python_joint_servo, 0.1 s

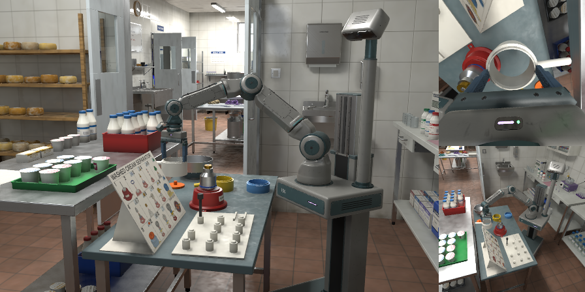R joints 53 46 39 73 -29 70 -45, 584 -321 212, 0 -1 -100, 52 -85 1, 103. Torso joints 467. Base. Camera 1249 1441 609, -44 -88 -18, -89 45 0
arm.servo_j([0.927, 0.804, 0.678, 1.269, -0.503, 1.230, -0.789])
arm.gripper.move(0.103)
torso.move(0.467)
base.move(0.000, 0.000, 0.000)

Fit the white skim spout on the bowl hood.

arm.servo_j([0.995, 0.751, 0.770, 1.339, -0.525, 1.250, -1.109])
arm.gripper.move(0.097)
